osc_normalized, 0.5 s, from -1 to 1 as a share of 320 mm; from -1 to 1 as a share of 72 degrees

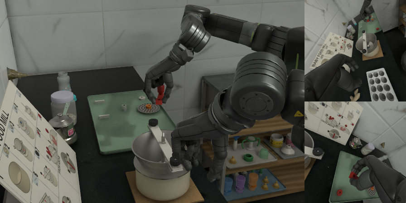R 467 -207 156, 0 0 -100, 93 -36 0, 15, tips 16 31 124, 24 61 125, 6 60 126, -10 41 57, -22 41 52. L 521 260 224, 0 0 -100, -43 90 0, 33, tips 15 -23 124, 24 -70 125, 6 -70 125, -10 -40 66, -21 -39 60. Base. Camera 739 738 589, -23 -88 -41, -97 26 -1

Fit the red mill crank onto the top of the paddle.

[0.087, 0.375, 0.147, 0.002, 0.003, -0.236, 0.99, 0.000, 0.000, 0.000, 0.000, 0.000, 0.000, 0.000, 0.000, 0.000, 0.001, 0.005, -0.002, -0.002, 0.005, -0.005, -0.001, 0.003, 0.000, 0.000, 0.000, 0.000, 0.32, 0.000, 0.000, 0.000, 0.000, 0.000, 0.000, 0.000, 0.000, 0.000, 0.000, 0.000, 0.000, 0.000, 0.000, 0.000, 0.000, 0.000, 0.000]
